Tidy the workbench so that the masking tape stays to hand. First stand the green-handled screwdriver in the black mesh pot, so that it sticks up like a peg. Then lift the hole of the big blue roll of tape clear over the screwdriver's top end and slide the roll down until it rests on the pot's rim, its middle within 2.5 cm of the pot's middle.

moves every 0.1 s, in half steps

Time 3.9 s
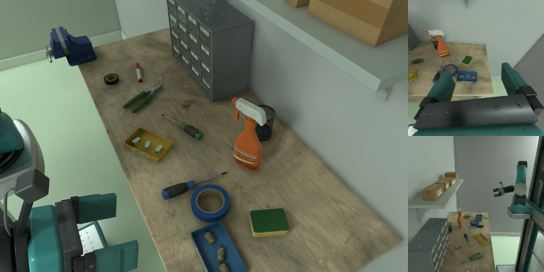C546 R469599301586531540548475416094e404521294

R500500500500500500460
R501506510494500500460
R507516526484498501460
R524532541468494502467
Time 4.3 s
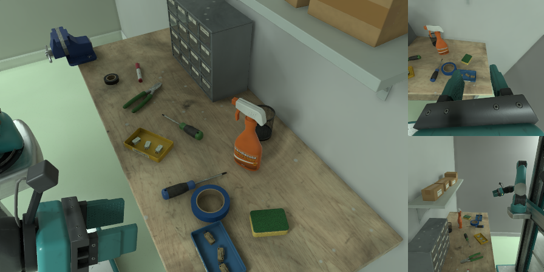C546 R470601304586535538549468419042e405521295

R547550552452490506500
R565556561446488507500
R571550566450488507500
R568544572456488506500
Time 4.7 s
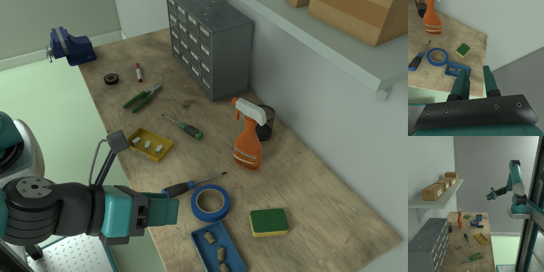C546 R484613318581551529557443441029e420519303

R564540581460488506500
R552534589466490506500
R545532600468490506500
R531530604472490507500
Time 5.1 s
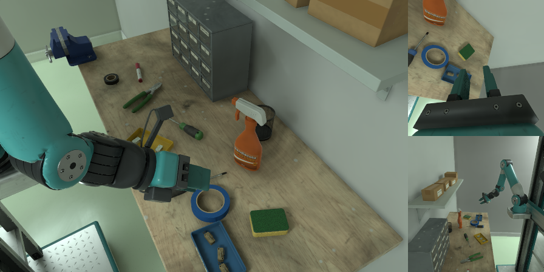C546 R495620337576561521564433461029e435518321

R521528605474490507500
R508528609474490507500
R496528608474490507500
R486528607474488507500
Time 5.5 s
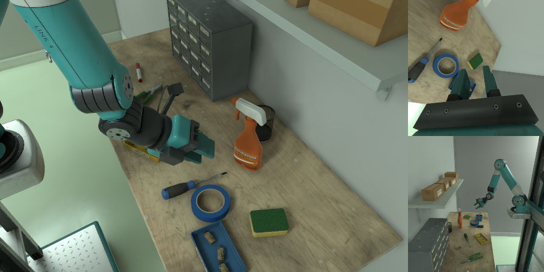C546 R496627361572568514569431480029e441517346

R478530607472486509500
R471530601472486509500
R467530602470486508500
R463536600467484510500
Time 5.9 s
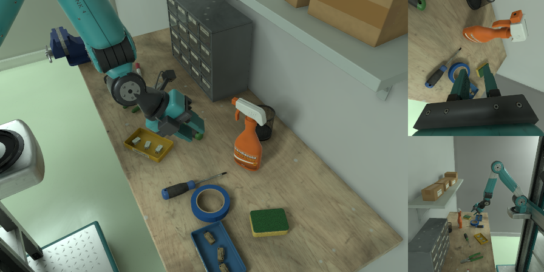C546 R489633383566575507575433503029e439520374

R461538596467484512500
R459542596465480514500
R459544596461478516500
R461548594461476520500
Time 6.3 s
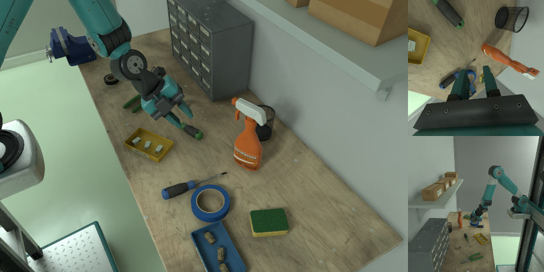C546 R481643404557582494579447531029e433527395

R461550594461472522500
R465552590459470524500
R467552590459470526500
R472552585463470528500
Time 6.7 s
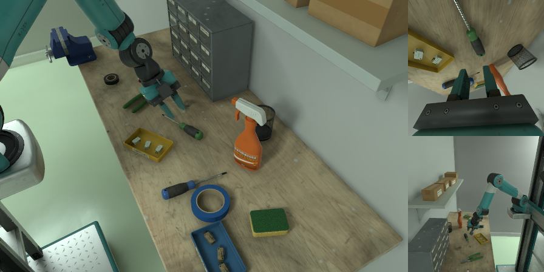C546 R473654423545587480576475560029e428539411

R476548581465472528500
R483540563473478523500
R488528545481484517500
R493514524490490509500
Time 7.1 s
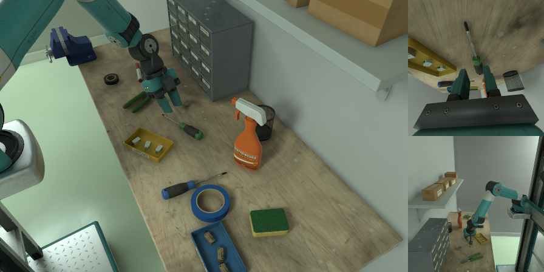C546 R470661435535588469567499574029e426552420

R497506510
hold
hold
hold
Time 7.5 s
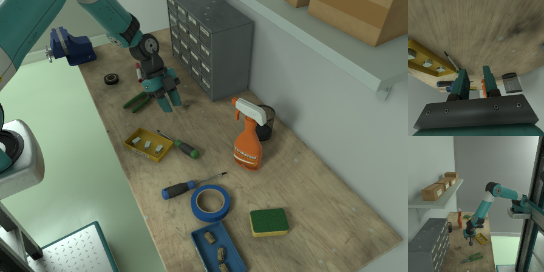C546 R470662436535588469567500575029e426553421

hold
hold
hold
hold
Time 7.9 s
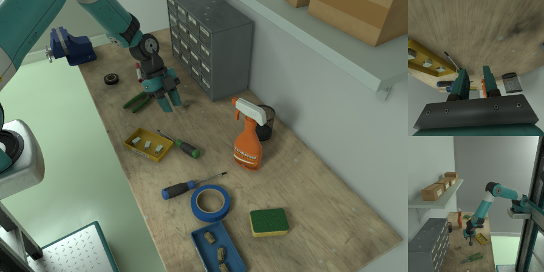C546 R470662436535588469567500574029e426553421

R491504484496498498485
R482508463494494494500
R473516443491492490500
R471524434491492488500
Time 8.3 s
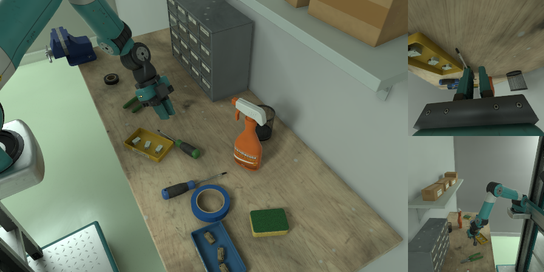C546 R466664427541584466564500577014e424553421

R481532449493494490500
R496536468
R507534482498500498500
R513526487
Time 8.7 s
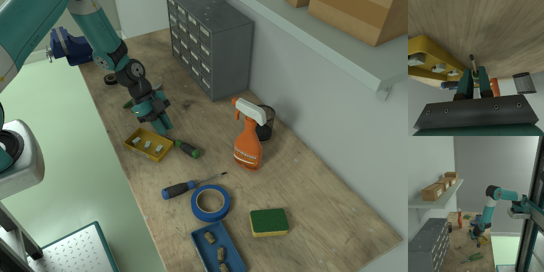C546 R465672420545582465562500578014e424558424

R517516489
R519508489
R518504491
R516504491
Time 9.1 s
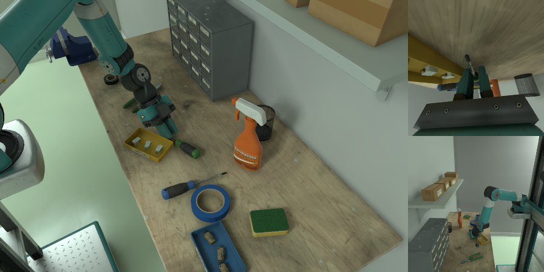C546 R469673418545582465562500578015e427560423

R510502495
hold
hold
R500500500500500500485
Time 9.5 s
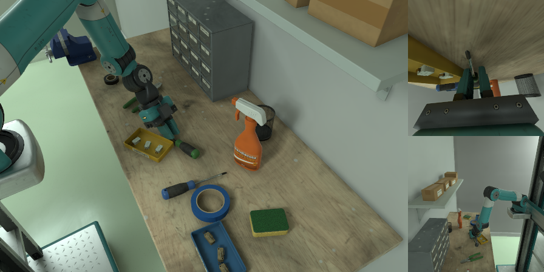C546 R470674417545582465562500578015e428561423

hold
hold
hold
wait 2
R500482500
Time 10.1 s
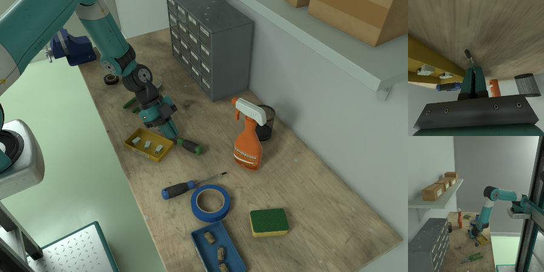C546 R470673417545582465562500578004e428561423

R502462500498496502500
R514440501490478505500
R526432503480458509500
R536438502471442513500
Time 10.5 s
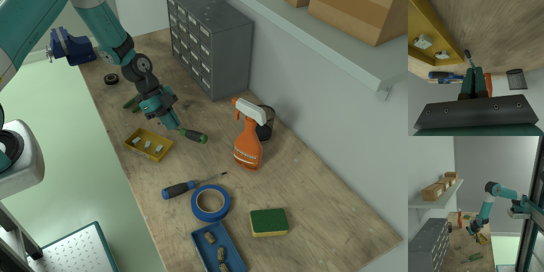C546 R472663418547581466548508587004e428551419

R544452504467434514500
R546458504463430514500
R544460504461430514500
R544460504459430512500
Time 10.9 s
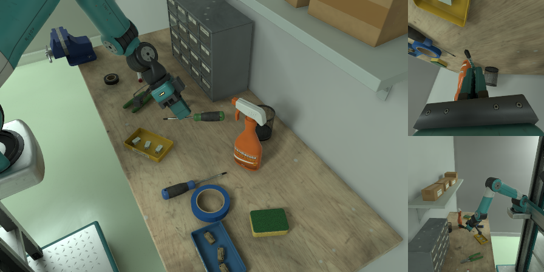C546 R482653419555579471499535594004e430546414

R544462502459432512500
R544462504457434510500
R546460504456434508500
R546460504454432508500
